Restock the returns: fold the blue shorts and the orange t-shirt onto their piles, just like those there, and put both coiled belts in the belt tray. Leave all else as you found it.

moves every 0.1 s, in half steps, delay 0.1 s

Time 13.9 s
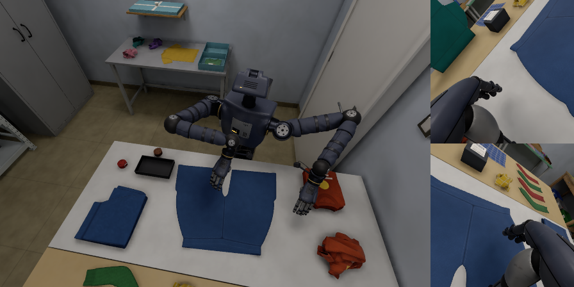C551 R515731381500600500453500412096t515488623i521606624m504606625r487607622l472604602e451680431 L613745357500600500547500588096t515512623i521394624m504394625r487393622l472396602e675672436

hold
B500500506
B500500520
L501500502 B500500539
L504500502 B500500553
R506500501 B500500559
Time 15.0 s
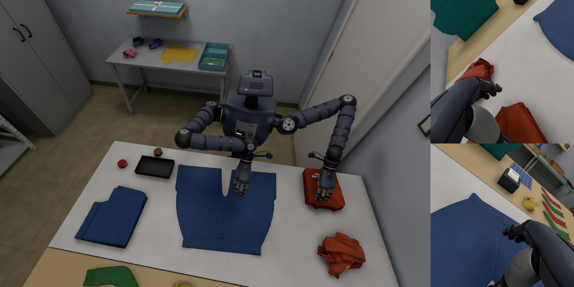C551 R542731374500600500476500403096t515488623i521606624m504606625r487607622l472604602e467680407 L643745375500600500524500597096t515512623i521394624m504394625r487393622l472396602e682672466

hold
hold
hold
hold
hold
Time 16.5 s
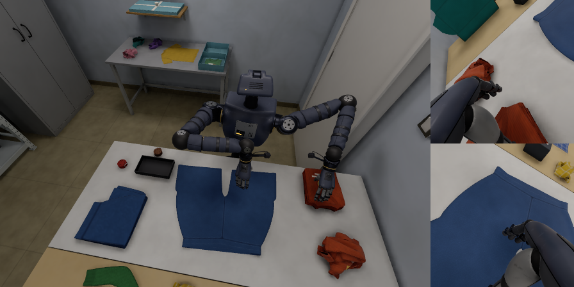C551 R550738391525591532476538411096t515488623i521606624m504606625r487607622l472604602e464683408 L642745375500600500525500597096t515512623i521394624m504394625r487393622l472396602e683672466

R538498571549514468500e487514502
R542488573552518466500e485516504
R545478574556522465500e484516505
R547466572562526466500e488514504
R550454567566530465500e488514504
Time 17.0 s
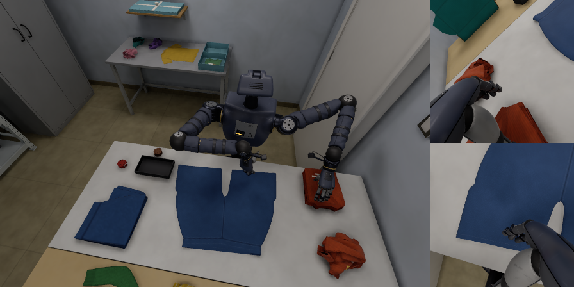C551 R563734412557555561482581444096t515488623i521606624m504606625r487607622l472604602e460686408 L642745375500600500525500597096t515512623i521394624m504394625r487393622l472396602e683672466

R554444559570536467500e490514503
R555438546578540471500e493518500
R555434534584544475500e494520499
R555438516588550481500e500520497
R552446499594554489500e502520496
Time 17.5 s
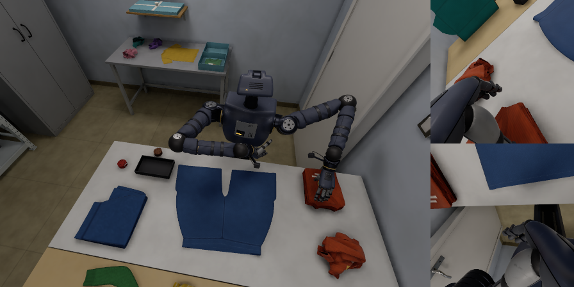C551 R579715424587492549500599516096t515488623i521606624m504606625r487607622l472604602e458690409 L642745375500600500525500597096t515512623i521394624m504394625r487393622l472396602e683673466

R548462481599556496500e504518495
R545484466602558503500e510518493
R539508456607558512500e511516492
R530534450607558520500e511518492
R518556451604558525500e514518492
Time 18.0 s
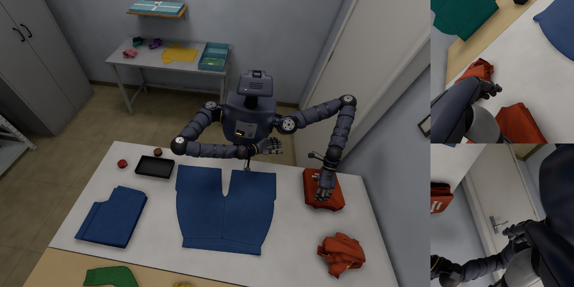C551 R592710413596481477529547584096t515488623i521606624m504606625r487607622l472604602e460694407 L642745375500600500525500597096t515512623i521394624m504394625r487393622l472396602e683672466

R506574458600558527500
R495584466596556531500
R485586476588554534500e518496494
R478580484582552536500e515492494
R471572492575548534500e509490496
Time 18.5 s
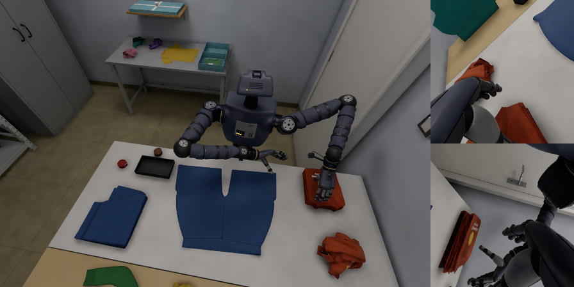C551 R590733402567547442570485570096t515488623i521606624m504606625r487607622l472604602e464697405 L642745375500600500525500597096t515512623i521394624m504394625r487393622l472396602e683672466

R469562498568546531500e512486496
R468548504562544529500e510480497
R469534506555542526500e513476498
R472524506548538524500e509476498
R474516509543536520500e510476500
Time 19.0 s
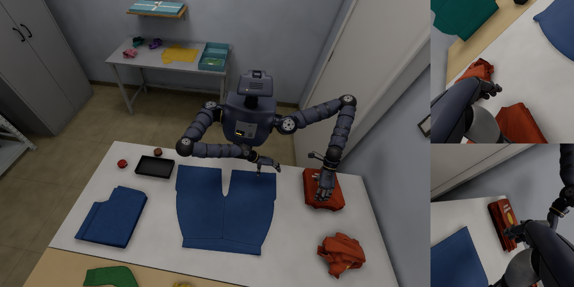C551 R580749403527590465596480521096t515488623i521606624m504606625r487607622l472604602e467693404 L642745375500600500525500597096t515512623i521394624m504394625r487393622l472396602e683672466

R478508511537532520500e514476499
R481502512532528516500e510478500
R484500509528524514500e508480501
R486500508522520513500e508482501
R489498508517516510500e506486501
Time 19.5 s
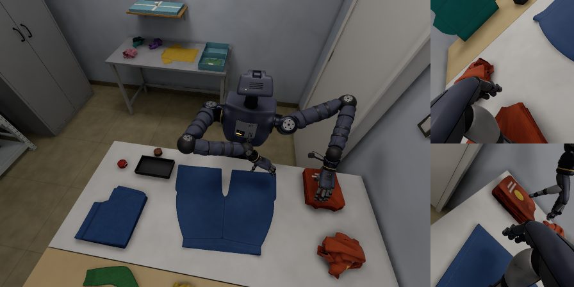C551 R574751407505599491599494490096t515488623i521606624m504606625r487607622l472604602e469687404 L642745375500600500525500597096t515512623i521394624m504394625r487393622l472396602e683672466

R493496508512514506500
R495498506509510506500
hold
hold
R500498500500500500500t500501500i500499500m500499500r500499500 L497500500t500499500i500501500m500501500r500501500
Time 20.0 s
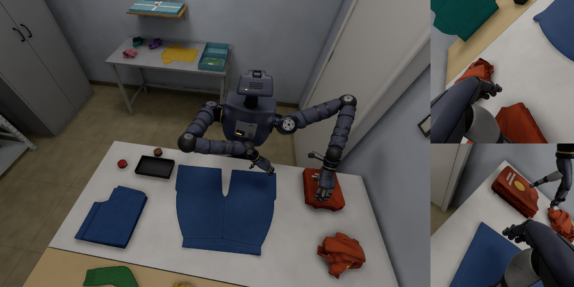C551 R572751409500600500598500480096t515488623i521606624m504606625r487607622l472604602e470684404 L642745375500600500525500597096t515512623i521394624m504394625r487393622l472396602e683672466

R503500500t500509501i500491501m500491500r500491500l500493504 L486500488500504500500t500491501i500509501m500509500r500509500l500507504
R507500500t500511501i500487501m500488500r500488500l500491505 L471500474500510500500t500489501i500513501m500512500r500512500l500509505
R513502500500498500500t500515501i500486501m500488500r500488500l501491504 L452502459500518500500t500485501i500514501m500512500r500512500l501509504
R517502500500496500500t500513500i500488500m500488500r500488500l501490504 L439502448500522500500t500487500i500512500m500512500r500512500l501510504
R518504501t500513500i500488500m500488500r500488500l500492503 L435502444500524500500t500487500i500512500m500512500r500512500l500508503
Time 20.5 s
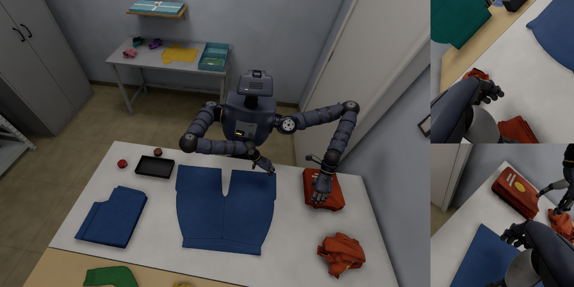C551 R574751409500600500598500481076t515501624i521591626m504594625r488594622l472595607e472685404 L634745368500600500534500594076t515499624i521409626m504406625r488406622l472405607e685676458

R518504501500498500500t500513500i500489500m500488500r500488500l500487502 L435502444500526500500t500487500i500511500m500512500r500512500l500513502
R517506502500498500500t500511500i500490500m500488500r500488500l500487501 L434504445500526500500t500489500i500510500m500512500r500512500l500513501
R517506502500496500500t500504500i500499500m500499500r500494500l500494500 L431504444498526501500t500496500i500505500m500505500r500505500
R518506501t501514498i500493499m500497499r500495500l500497499 L431504444498526501500t500498500i500504500m500505500r500505500l500502499
R518508501502498499500t500498500i500499500m500499500 L432506443500526500500m500501500l500500499
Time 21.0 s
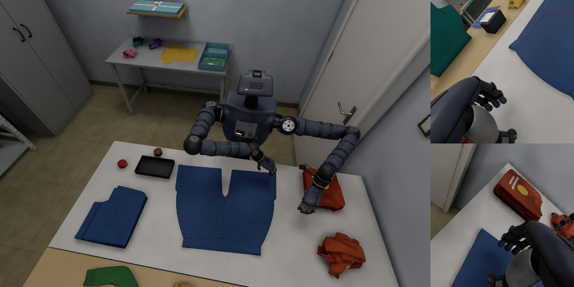C551 R579752409500600500599500484047t515516624i521578626m504580625r488578622l472579610e477686402 L615747353500600500556500583046t515484624i521423626m504422625r488422622l473422610e687698432

R520508503502496499500t500510498i500492499m500494499 L434506445500526500500t500490498i500507499m500504499
R518508501t499496500i500501500m500498500 L432506443497526500500t500498500i500502500m500501500e449566416
R520508503499496498500t500506500i500497500 L432508446497526500500i500499500m500501500e443550420
R520510503t500495501i500503500m500499500 L432508446500528500500
R520510503500498500500m500499501 L432510446500528500500
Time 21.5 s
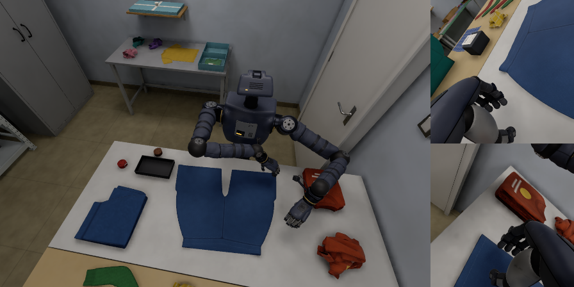C551 R585755410500600500599500487037t515523624i521573625m504576625r488576622l473578609e483688400 L597749338500600500575500566040t515481624i521426625m504425625r488424622l473422609e674719407

R520510503500496500500i500502500e521518494 L432510446498528501500
R521510504e518526494 L436512448498530501500
R521512504500498500500e518530494 L437514450500530500500
R520512503500498500500e516530495 L438518451499532498500
R520514503500498500500e516532495 L441522452497532500500
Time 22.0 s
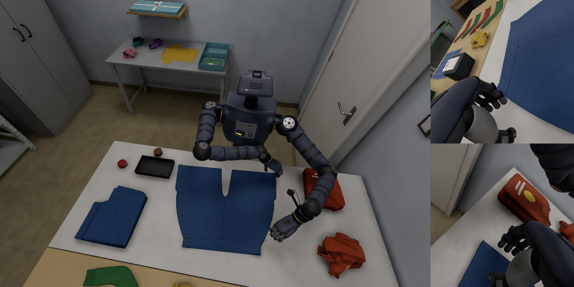C551 R591758411500600500599500490042t515518624i521575625m504575626r488576622l473578609e488693399 L579752323500600501590500543041t515481624i521425625m504425625r488424622l473422609e653727389

R517516502500498500500e515532496 L444528455498532501500
R520516503e520532497 L446530455498532501500
R520518503500498500500e518534497 L446536455500532500500
R518516504 L448536457499532498500
R515514504499498498500e513532500 L458530467497526500500
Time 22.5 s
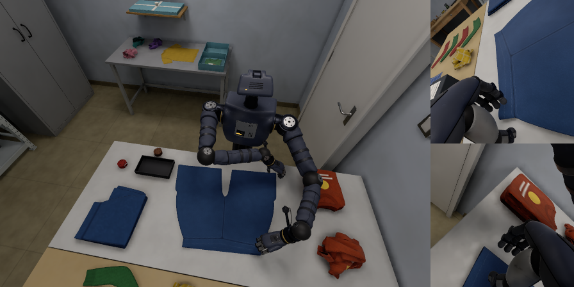C551 R596763411500600501600500492042t515518624i521575625m504575626r488576622l473578609e493702398 L564761311500600501599500513041t515481624i521425625m504425625r488424622l473422609e630727377

R510510503e506532501 L472518476498518501500
Re501522502 L487510490
R503502500 L496504498
L502500499497500500500
hold
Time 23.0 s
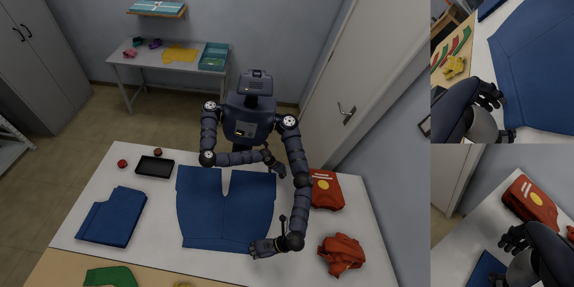C551 R598764411500600500600500492042t515518624i521575625m504575626r488576622l473578609e495708398 L558764306500600500600500502041t515481624i521425625m504425625r488424622l473422609e616723373

R498500501 L502500499500500500500
R498510501 L500510503
R500520500e500530503 L499518506
R502524499e501540504 L500524507
R502524499e501536504 L501526504
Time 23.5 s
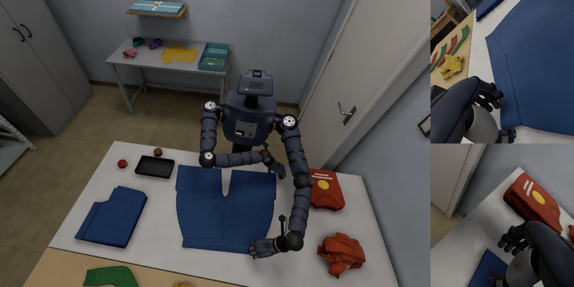C551 R598767412500600500600500492042t515518624i521575625m504575626r488576622l473578609e495711398 L558767307500600500600500501041t515481624i521425625m504425625r488424622l473422609e616725374

R500524500e499536506 L498526501
R498524501e499532506 L498522501
R498514501e501520504 L500514500
hold
R500502500
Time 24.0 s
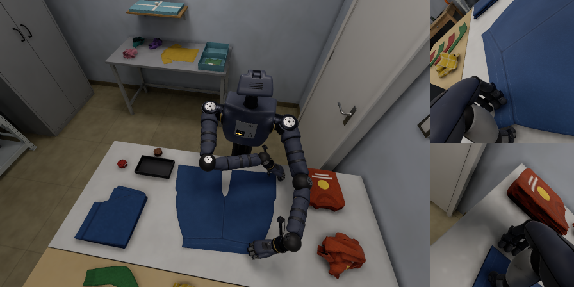C551 R598772412500600500600500492042t515519624i521575625m504575626r488576622l473578609e495719399 L558772307500600500600500501041t515481624i521425625m504425625r488424622l473422609e616728375

hold
Rt500504500i500497500m500495499r500496500l500495500 Lt500496500i500504500m500504500r500504500l500506500
R500502500i500496500m500494499r500495500l500494500e501508502 Lt500495500i500505500m500505500r500505500
Rt500505500i500496500r500495500l500494500e498518504 Li500505500r500505500l500506500
Ri500496500m500496500r500495500l500495500 Lt500496500i500505500m500505500r500505500l500506500
Rt500504500i500496500m500496500r500495500l500495500 L503504500t500496500i500505500m500505500r500505500
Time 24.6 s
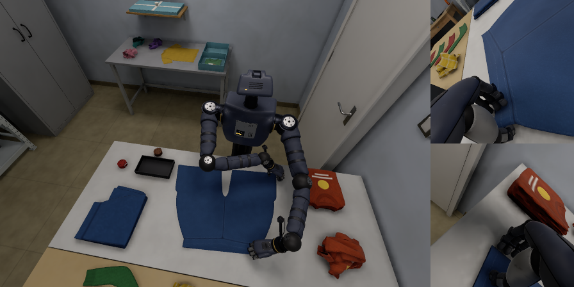C551 R598772412500600500600500492034t515521624i521571625m504570625r488571622l472572609e494721400 L558772307499600500600501501033t515477624i521429625m504429625r488429622l472428609e616728375

Rt500504500i500496500m500496500r500495500l500495500 Lt500496500i500506500m500505500r500505500l500505500
Rt500505500i500496500m500496500r500495500l500495500 Lt500495500i500506500m500505500r500505500l500505500
Ri500496500m500496500r500495500l500495500 Lt500495500i500506500m500505500r500505500
Rt501505500i500496500m500496500r500495500l500495500 Lt499495500i500507500m500505500r500505500l500505500
Rt501505500i500496500m500496500r500495500l500495500 Lt500495500i500507500m500505500r500505500l500504500
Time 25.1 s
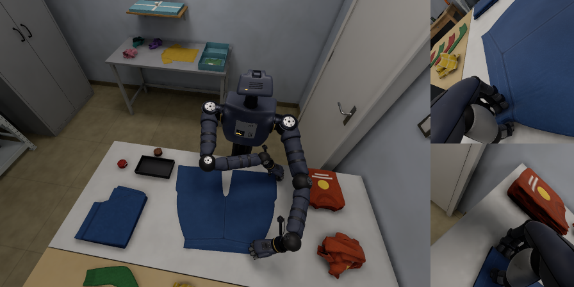C551 R598772412500600500600500492025t514524624i521565625m504564625r488563622l472564609e494722400 L558772308499600500600501501021t516471625i521435626m504435625r488437622l472436609e616728375

Rt501506500i500496500m500496500r500495500l500495500 Lt500495500i500508499m500505500r500505500l500504500
Rt501506500i500496500m500496500r500495500l500495500 Lt500494500i500508499m500505500r500505500l500504500
Rt500507500i500495500m500496500r500494500l500495500 Lt500494500i500508499m500505500r500505500l500504500
Rt500507499i500495500m500496500r500494500l500495500 Lt499494500i500507500m500505500r500505500l500504500
Rt501508499i500495500m500495500r500494500l501495500 Lt499493499i500507499m500505500r500505500l500504500
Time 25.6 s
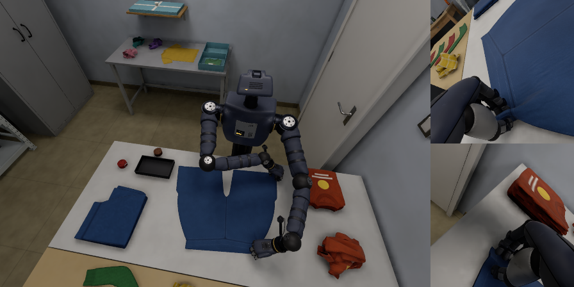C551 R598772412500600500600500492014t514530625i521559625m504558625r488555622l472557609e494722400 L558772308499600500600501501007t516465625i521444626m504443625r488444622l472442609e616728375

Rt501508499i500495500m500495500r500494500l501495500 Lt499492499i500508499m500505500r500506500l500504500
Ri500495500m500495500r500495500l500495500 Lt500494499i500505499m500506500r500506500l500505500
Rt501501500i500494500m500495500l500496500 Lt500495498i500503499m500506499l501505500
Ri500494500m500494500 Lm500506499l501505500
Ri500493498m500494499 Lt501486496i499507497m500503498
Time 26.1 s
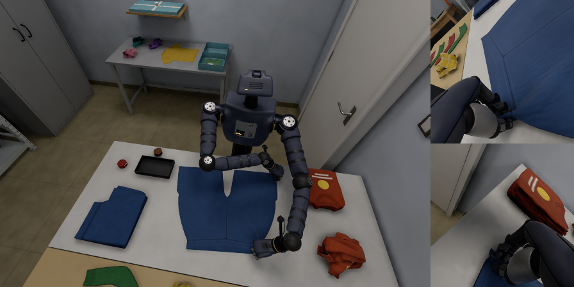C551 R598772412500600500600499492004t514533625i521553626m504553626r487548622l472549609e494722400 L558772308500600500600500501003t515467626i522448626m504448626r487452622l472449609e617728375

Rt502510498m500497498 Lt503472491i498512496m500505497
Rt503523493i499490496m500495497 L502506499t505460483i498517492m501508495
Rt505534486i498484493m501492495 Lt506458480i498518491m501509495r500501500
Rt505536483i498482491m501491495
Ri498481491m501490495
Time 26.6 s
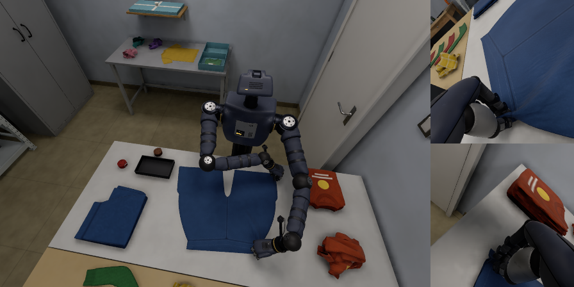C551 R598772412501600500600499492000t514536625i521550625m504551626r488547622l472549609e494722400 L558772308500600500600500501001t514464626i521449626m505448626r487453622l473451609e617728375

hold
Rt506535483
Ri499480491m502489495
R499506498501500502500
Rt506536483
Rm501489494
R500504500
